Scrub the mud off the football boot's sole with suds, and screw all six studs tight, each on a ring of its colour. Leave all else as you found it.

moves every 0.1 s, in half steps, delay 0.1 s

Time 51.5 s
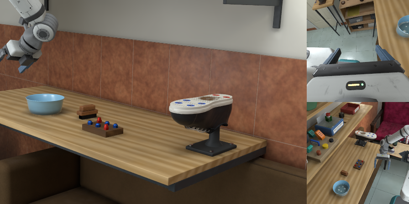C512 R381561642435565539561514578110e367459575

hold
B496500495
B487500482
B475501461
R499498496 B465501442
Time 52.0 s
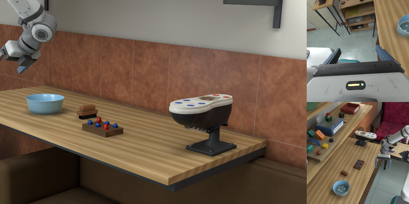C512 R380561638436565541563514576110e364459571

B457501427
B453502414
R499500498 B454502409
B460501412
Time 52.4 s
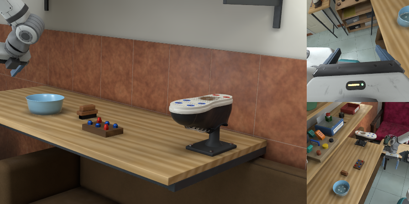C512 R377560619443565550574514566110e352459556

B469502420
B479503438
B493503460
R503500501 B506504471
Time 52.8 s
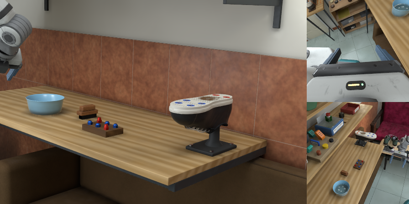C512 R380560604450565557582514556110e347459545

B517505468
R499500504 B526504453
B534503435
R504502499 B540501417
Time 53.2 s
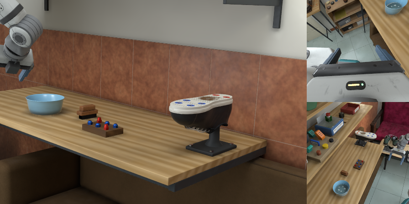C512 R394560605453565560585514551110e357459547

B546499403
B549498394
R502500499 B549496389
R500500500500502500500 B547494389
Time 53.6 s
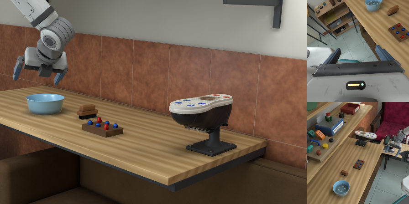C512 R424561598464565567592514536110e378459547

B542492397
R499500498500500500500 B535490413
R496498501 B528487438
B519485470
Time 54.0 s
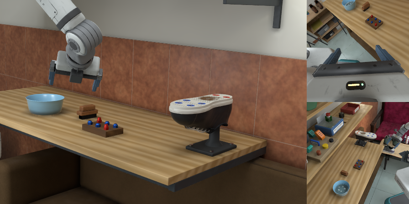C512 R451561581481565574598514513110e394459542

R498500501 B509483495
R492498507 B506482513
B512482526
B521483543
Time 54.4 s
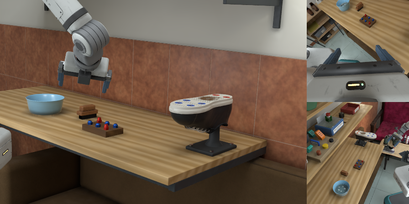C512 R455560579483565574598514511110e398459542

R504502501500498500500 B530485564
B537487585
B543489603
R501500504 B548492616
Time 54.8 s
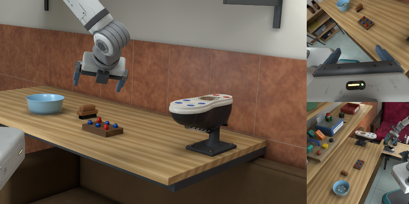C512 R466561588475565572597514521110e413459546

B551494625
B553497631
R501502502 B552500633
B549502630
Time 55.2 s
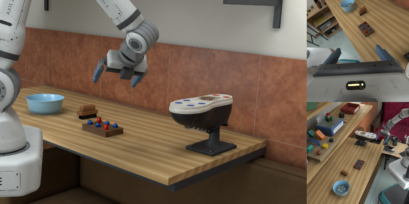C512 R475561609461565565590514540110e431459556

B546506617
B540508598
B532508579
B522511553
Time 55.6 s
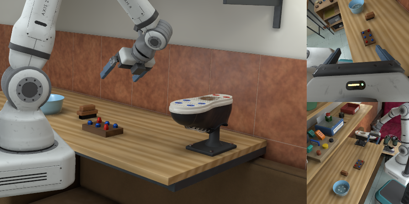C512 R474561630446565554578514561110e445459568

B512514520
R502500499
R502498493
hold
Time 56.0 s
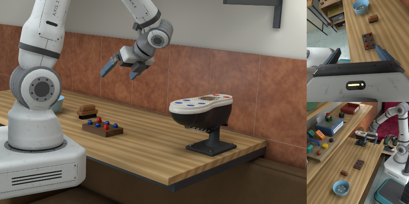C512 R474561634444565552575514564110e447459571

hold
hold
hold
hold
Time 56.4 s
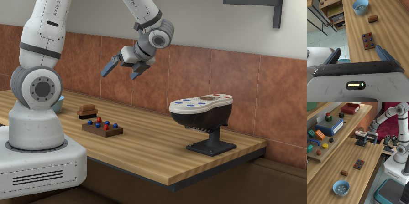C512 R475561634444565552575514564110e448459571

B500500500
hold
R503500501e495506497
Re490512495
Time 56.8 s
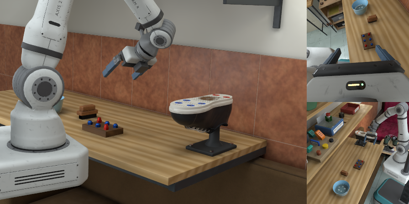C512 R476561634444565551575514564110e448460571

R497496499e485516492
Re484520490
Re482524489
Re479528488
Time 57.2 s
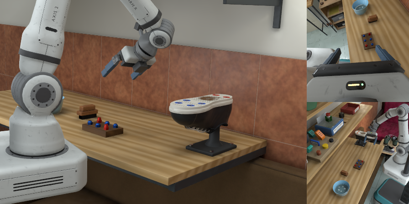C512 R475561634444565552575514564110e444464569

Re479532488
R500498500e477534487
Re477536487
Re479538488
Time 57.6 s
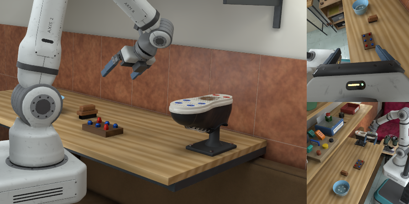C512 R475560634444565552576514564110e439471567

Re479538488
R500500500e482540489
Re482540489
Re482540489
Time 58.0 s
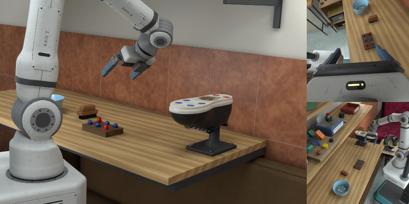C512 R475560634444565552575514564110e435479564

Re484540490
Re484540490
Re485540492
Re487540492
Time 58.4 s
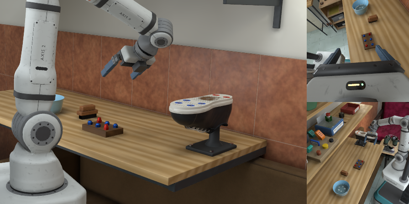C512 R475560634444565552576514564110e432488562

R500500500e489536493
Re492528496
R500502500e495522497
Re497516499
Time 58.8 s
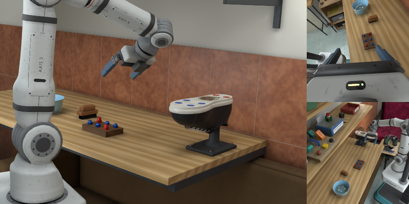C512 R475560634444565552576514564110e430494561

hold
hold
hold
hold
hold
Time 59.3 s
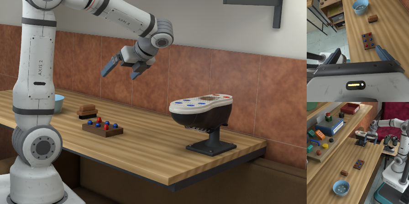C512 R475561634444565552575514564110e430495561

R489510525499500498480
R479518551499498496500
R469528578501498496500
R465532592500498494500
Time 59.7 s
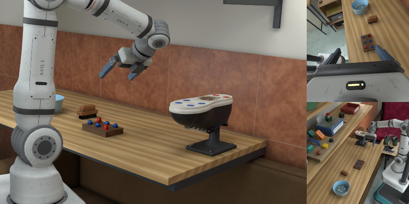C512 R471564643445566551575513565100e432495563

R461534597500498494500
R459534600500498494500
R461534599502498493500
R461534599502498493500
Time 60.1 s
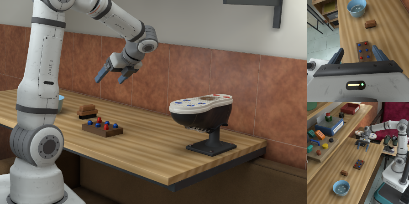C512 R463571664447569549574509566090e437496571

R461534599500498494500
R461534599500498494500
R461534599500498494500
R461534599502498493500
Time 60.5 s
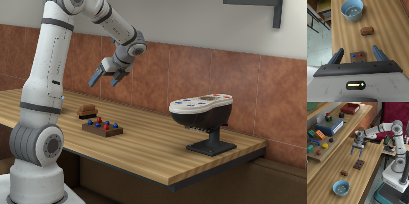C512 R455579685449572548573506568090e441499584

R461534599502498493500
R461536597500498494500
R460544595500498494500
R463552586502498493500
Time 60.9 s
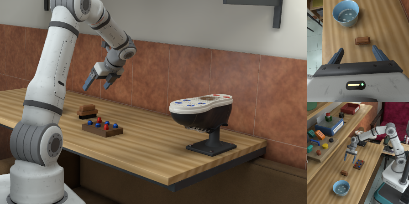C512 R447587706452575546572503569090e443505600

R470556563
R477554539501498496500
R488540521
R495524510
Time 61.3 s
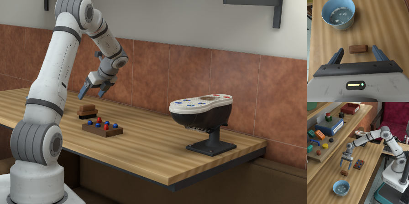C512 R442598716454576546571501571090e443511610

R499510503
hold
hold
hold
R495520504499502498500
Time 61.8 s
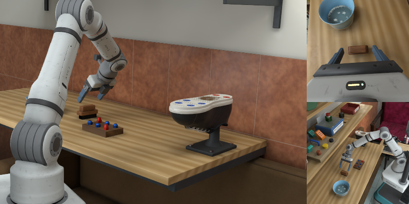C512 R442599716454576546571500570090e443511611

R491540505
R488548508
R490538508
R494524506
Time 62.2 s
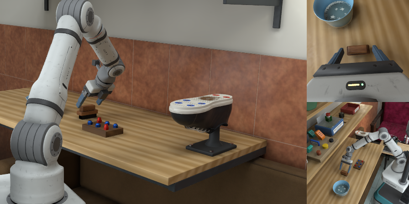C512 R440606718455576546572500570090e443514615

R497514503
hold
hold
R500500500502500499486
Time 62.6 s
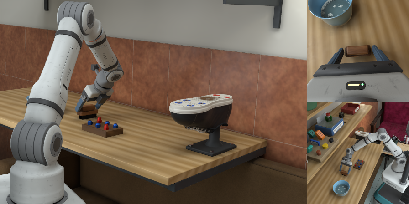C512 R440609718455576546572500570090e443514616

hold
hold
hold
R500500500500500500490
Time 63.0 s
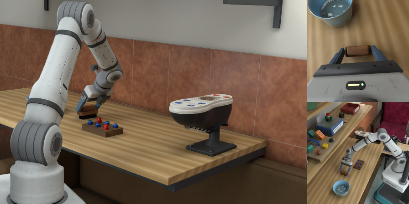C512 R440609718455576547572499570084e443514616

R500500500500500500490
hold
hold
R500500500500500500510
R500500500500500500505
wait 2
R500498500
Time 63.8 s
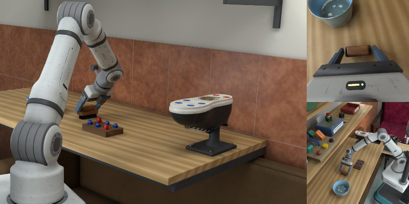C512 R440609718455576547572499570089e443514616

R502492499
R502490499500500500460
R499494498500500500460
R500500500500500500490
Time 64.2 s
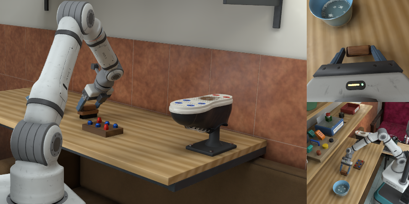C512 R440608718455576547572499570071e443514616

R500500500500500500460
R500500500500500500460
R498500501500500500460
R500500500500500500460
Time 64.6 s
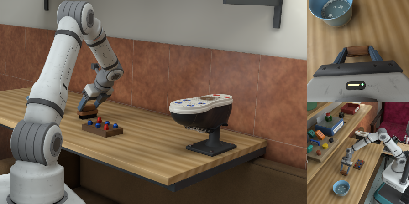C512 R440608718455576547572499570064e443514616

R500500500500500500490
R500500500500500500490
R500500500500500500490
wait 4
R500472500500502500500
R494442502500504500500
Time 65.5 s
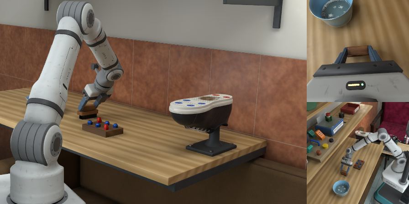C512 R440608718455576547572500570063e442513615

R477416508500508500500
R457414516500510500500
R429434526500510500500
R410460534500508500500
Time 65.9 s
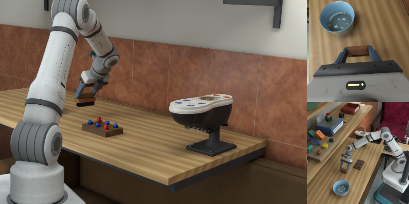C512 R434591721458576549576499565063e437509609

R399484538500508500500
R397496538500508500500
R394502537500508500500
R397502538502508499500
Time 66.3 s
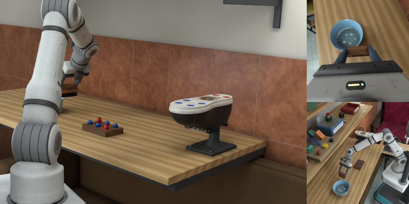C512 R412588729461577551580500561063e428511613

R411500532503506501500
R430500523501504502500
R457500516
R478500509500502500500
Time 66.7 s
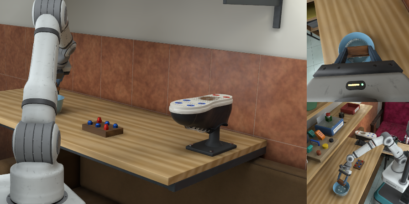C512 R395589736463576553582500557063e422513617

R491500503
hold
hold
R500498500
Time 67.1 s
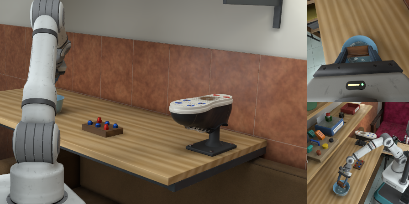C512 R393589736464576553582500557063e421514617

hold
hold
R503520501
R503542503
R503560503
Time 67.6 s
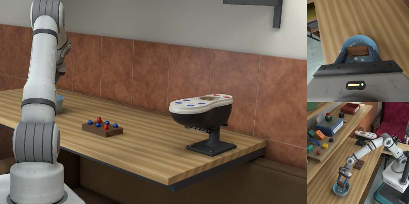C512 R393593737463576553582500557063e421515619

R503562501
R503554501
R500542500
R500522500
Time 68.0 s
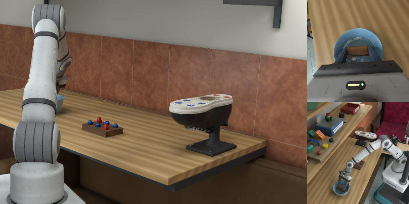C512 R394604737464576553582499557063e421518623

hold
hold
hold
hold
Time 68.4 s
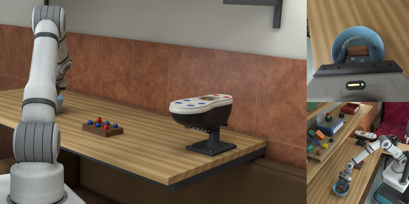C512 R394605737464576553582500557063e421518623

R500472500500506500500
R502442499500510500500
R504412499500514500500
R509402497500518500500
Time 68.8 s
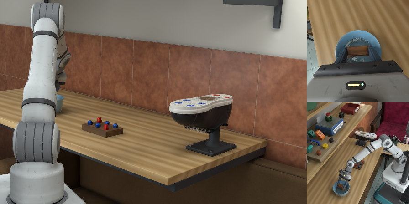C512 R394595737467576555586500552063e420515619

R527402487500522500500
R550412473500524500500
R575440460500524500500
R589466451499522498500
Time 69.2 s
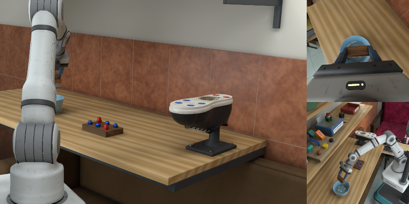C512 R404577732476576560593500537063e423507607

R594480448499520498500
R596484445500520500500
R597488444500520500500
R597488444500520500500
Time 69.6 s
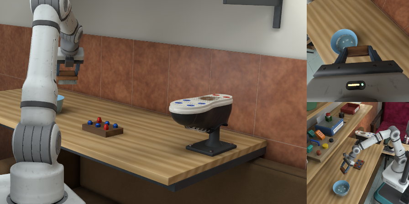C512 R424574720486576563597500523063e427501594

R596486445499518498500
R596486445499518498500
R597486444498520501500
R597486444498520501500
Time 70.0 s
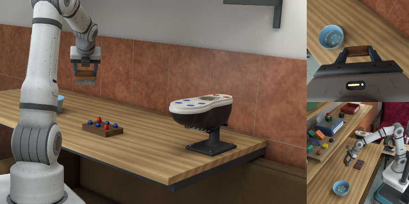C512 R444571708494576565600500509063e430498583

R597486444499520498500
R596486447499520498500
R596486445500520500500
R597486444500520500500
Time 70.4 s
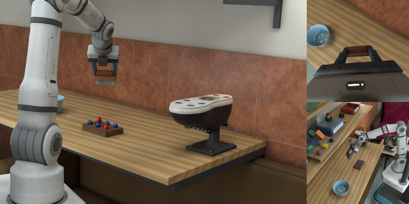C512 R464568696504576565600500495063e431496574

R597488444499520498500
R597486444499520498500
R597486444500520500500
R597486444500518500500
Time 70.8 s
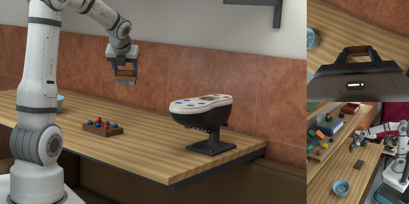C512 R485565683513576564598500480063e432495569

R596488445499518498500
R596488445499520498500
R597486443500520500500
R597486444498520501500
